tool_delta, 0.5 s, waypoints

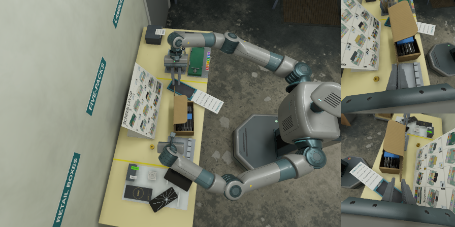R -54 1169 617, -3 87 -50, -100 0 6, 22. L -75 1198 273, 3 87 50, 100 0 -6, 2. Base. Camera 1360, -7 94 34, 100 7 0

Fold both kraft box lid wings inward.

R501507523503499498500 L500500500500500500499 B500500500
